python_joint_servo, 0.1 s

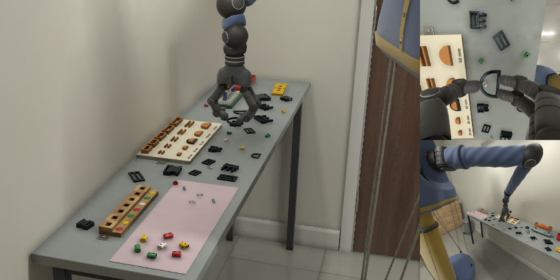R joints 80 83 -119 114 -54 -16 -40, 445 -597 64, 0 0 -100, -91 43 0, 33, tips 0 -30 159, 15 26 160, -15 26 160. Torso joints 879. Base. Camera 648 1337 722, -6 -93 -35, -100 6 1
arm.servo_j([1.388, 1.457, -2.077, 1.981, -0.938, -0.282, -0.691])
arm.gripper.move(0.033)
arm.move_thumb(0.000, -0.030, 0.159)
arm.move_index(0.015, 0.026, 0.160)
arm.move_middle(-0.015, 0.026, 0.160)
torso.move(0.879)
base.move(0.000, 0.000, 0.000)

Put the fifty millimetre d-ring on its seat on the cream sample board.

arm.servo_j([1.393, 1.432, -2.050, 1.869, -0.953, -0.217, -0.798])
arm.gripper.move(0.018)
arm.move_thumb(0.000, -0.023, 0.156)
arm.move_index(0.015, 0.020, 0.158)
arm.move_middle(-0.015, 0.020, 0.158)
